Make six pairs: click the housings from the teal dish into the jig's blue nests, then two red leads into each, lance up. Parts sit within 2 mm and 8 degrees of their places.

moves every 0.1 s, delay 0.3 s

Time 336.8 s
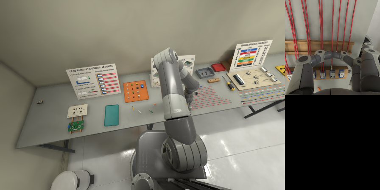C558 R594739370503600492518492402000t500490659i530603674m500507661r470595676e530596355

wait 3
R499500499
R498500499
R497499499
R496499499
R495500500
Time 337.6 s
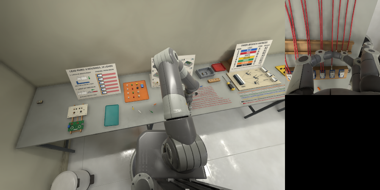C558 R594739370503600492518492402000t500490659i530603674m500507661r470595676e530596355

R495501500
R496500499
R496500498
R495500499
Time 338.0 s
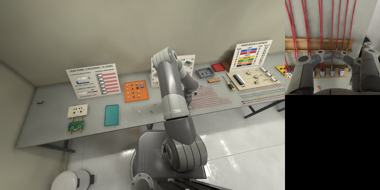C558 R592739370503600492518492402000t500490659i530603674m500507661r470595676e528595355

R495500499
hold
hold
hold
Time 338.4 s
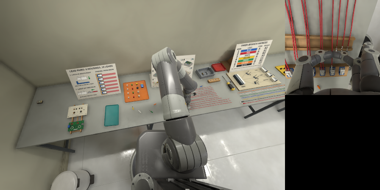C558 R590739369503600492518492402000t500490659i530603674m500507661r470595676e527594355

hold
hold
R497499499
R493499499e492501499
R491499499
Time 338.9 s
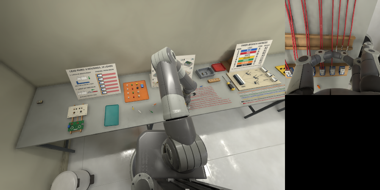C558 R590739369503600492518492402000t500490659i530603674m500507661r470595676e527594355

R492500498
R493500498
R494500498
R495499499
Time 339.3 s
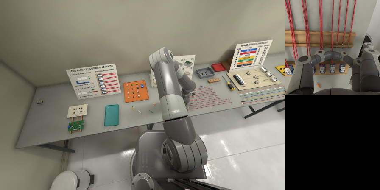C558 R587738368503600492518492402000t500490659i530603674m500507661r470595676e524594354

R496500499
R496500499
R495500499
hold
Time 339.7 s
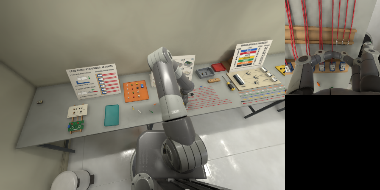C558 R584738368503600492518492402000t500490659i530603674m500507661r470595676e522593354

hold
hold
hold
R499500500
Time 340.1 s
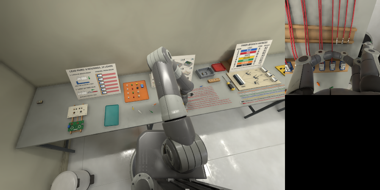C558 R583738368503600492518492402000t500490659i530603674m500507661r470595676e521593353

hold
R500499500
R501499500
R501500501
R501500501
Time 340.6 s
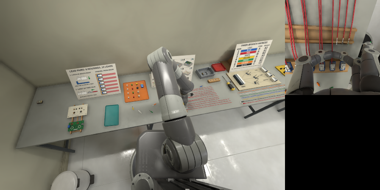C558 R584738368503600492518492402000t500490659i530603674m500507661r470595676e522593354

hold
hold
R498499500
R497499499
hold
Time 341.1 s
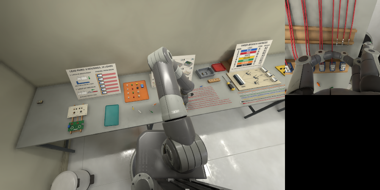C558 R584738368503600492518492402000t500490659i530603674m500507661r470595676e522594354

R498500500
hold
hold
R500500500
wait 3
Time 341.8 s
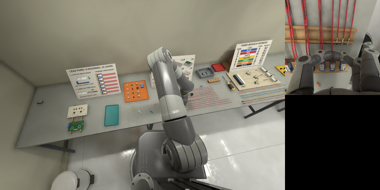C558 R584738368503600492518492402000t500490659i530603674m500507661r470595676e522593354

R500500500
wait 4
Rt500515489i500509494m500477483r500504498
Rt500507494m500488491r500515492
Rt500498498i500515490m500501497r500521487
Rt500495499i500519485m500505499r500522486
Rt500495499m500506499r500518487
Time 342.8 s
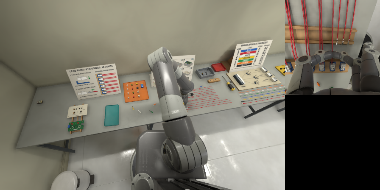C558 R584739368503600492518492402000t500489659i530605672m500508661r470596675e522593354

Rt500495500
Rt500496500m500502500
hold
hold
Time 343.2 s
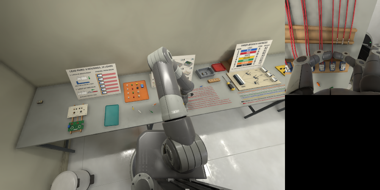C558 R584738368503600492518492402003t500486657i530622659m500512660r470622659e522593354

hold
Rt500499501
hold
R502495500
R507488500t500500501
R518489501498500500500t500501500
R532497501497500500500
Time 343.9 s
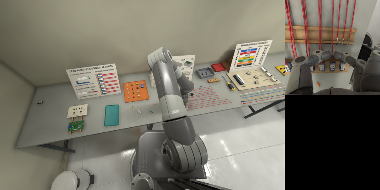C558 R584738368503600492518492402007t500483658i530624658m500513660r470624657e522593354

R541503502496500500500
R543504502496500500500t500501500
R535507501497500500500
R522513501498500500500
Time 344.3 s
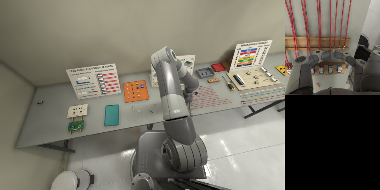C558 R595735368503599489518489402007t500484658i530624658m500513660r470624657e527593354

R511516501
R503514500
R500508500
R499503500
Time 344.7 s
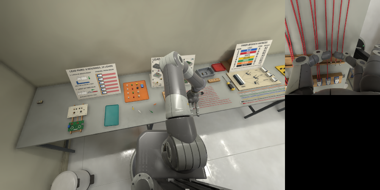C558 R608740369503599484519484403006t500484658i530624658m500513660r470624657e537602357

hold
R500500500
hold
hold
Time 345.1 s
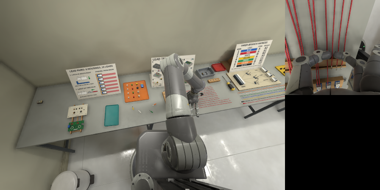C558 R608743369503599485519484403006t500484658i530624658m500513660r470624657e539605357

hold
Rt500505500i500501499m500495500
hold
Rm500495500
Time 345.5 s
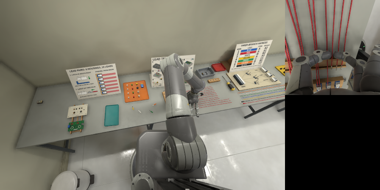C558 R608743369503599485519485403006t500484658i530624658m500513660r470624657e539605357

Rt500504500m500495500
Rt500504500m500495500
Rt500504500m500494500
Rt500505499
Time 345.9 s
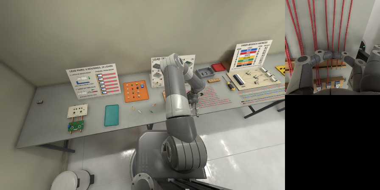C558 R608743369503599485519485403000t500488658i530623659m500509660r470624657e539605357

Rt500503499m500497498
Rt500508495i500499500m500487492r500497503
Rt500513490i500496503m500478484r500493506
R500498500t500517487i500493506m500472478
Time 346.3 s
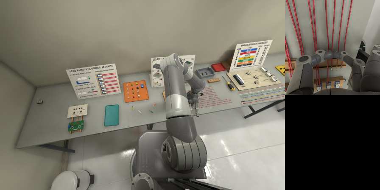C558 R608743369503599485519485403000t500490659i530623659m500508663r470624657e539605357

R498491500i500493505m500472479r500492506
R494485499502500500500i500495504r500492506
R485487498504500500500i500495503r500492506
R478493496505500500500i500494504r500492505
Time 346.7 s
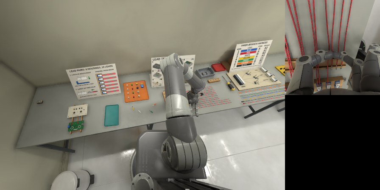C558 R608742369503599485518484403000t500491658i530615665m500508661r470618662e539605357

R478497496504500500500r500492505
R481499496502500500500i500494503r500492505
R486501497r500492505
R490501499i500496502
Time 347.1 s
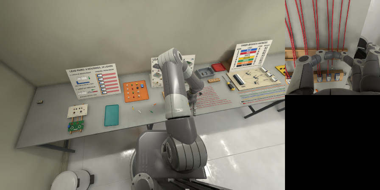C558 R601737368503600491519491402000t500491658i530608670m500508661r470609669e535596356

R495500499500501500500i500495503
Ri500494503
R500500500i500496502
hold
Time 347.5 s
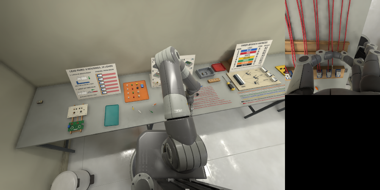C558 R595737367503600492518492402000t500491658i530602673m500508661r470600674e531594355

Ri500498501
hold
hold
R498500504
R497500508i500499500
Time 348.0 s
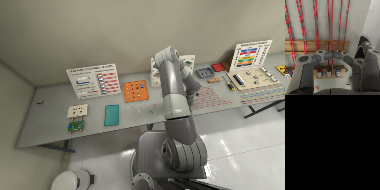C558 R595737367503600492518492402000t500491658i530597676m500508661r470600675e531593355

R496500506
R495500501i500499500
R495500498
R496500498
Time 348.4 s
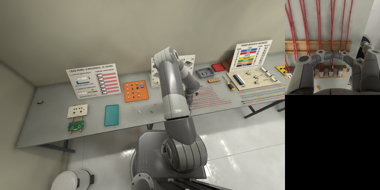C558 R594737369503600492518492402000t500491658i530595676m500508661r470600675e530594355

R496500499
R495500499
R495500499
R496500500
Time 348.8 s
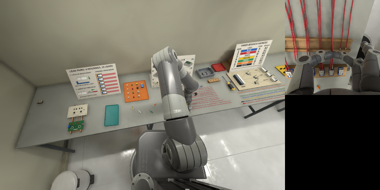C558 R592738368503600492518492402000t500491658i530595676m500508661r470600675e528594355

R498500500
hold
hold
hold
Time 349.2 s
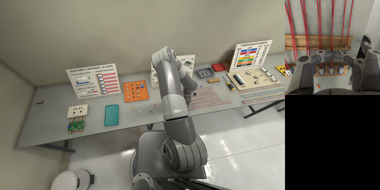C558 R590738368503600492518492402000t500491658i530595676m500508661r470600675e527593354

hold
R496501498
R493501496
R492501496
R493501497
R494501498
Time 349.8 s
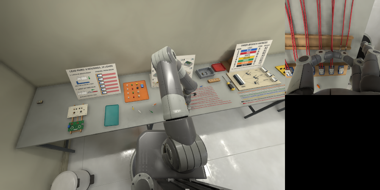C558 R589738368503600492518492402000t500491658i530595676m500508661r470600675e526593354

R494501498
R494500498
R494500499
R494501499
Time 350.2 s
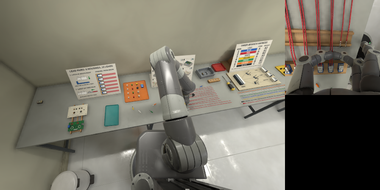C558 R586738367503600492518492402000t500491658i530595676m500508661r470600675e524592354

R495501499
R496500499
R496500499
hold
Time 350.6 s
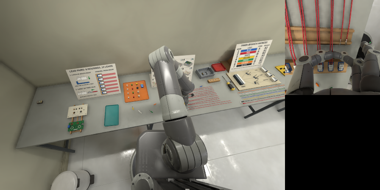C558 R584738366504600492518492402000t500491658i530595676m500508661r470600675e523592354

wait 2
R498500499
R499500500
R500501500
R501500500
R501500500
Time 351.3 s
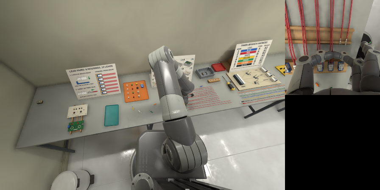C558 R584738366504600492518492402000t500491659i530595676m500508661r470600675e523592353

R502500500
hold
hold
R499500500
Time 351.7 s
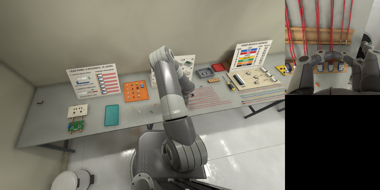C558 R585738366503600492518492402000t500491658i530595676m500508661r470600675e524592354

R497500500
hold
hold
Rm500473480
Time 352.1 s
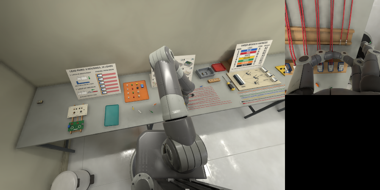C558 R585738366503600492518492402000t500491658i530595676m500508661r470600675e524592354

Rt500511491i500508496m500480485r500506496
Rt500502497i500517491m500494494r500513492
Rt500495499i500522487m500504498r500522485
Rt500494500i500519487m500506499r500519486
Rt500494501i500514489
Rt500495501i500509492r500505495
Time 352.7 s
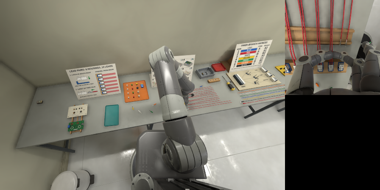C558 R585738366503600492518492402000t500490658i530602673m500508661r470605672e524592354

Rt500496501m500501500r500505496
R500500500t500496501
hold
Rr500501499
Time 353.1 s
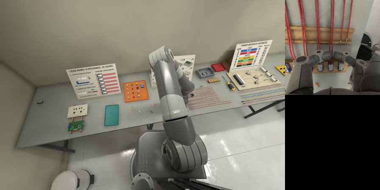C558 R585738366503600492518492402004t500486657i530622659m500513660r470620661e523592354

hold
R501499500
R505493500t500499501
R512488499499500500500
R524492498498500500500t500502500
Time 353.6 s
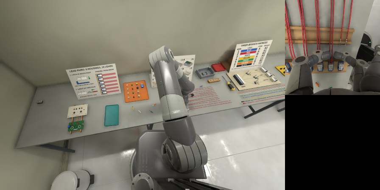C558 R585738366503600492518492402007t500483657i530624657m500513660r470625657e523592354

R535500497497500500500
R542504497496500501500
R541505497496500501500e526521507
R529509497497500500500e518520505
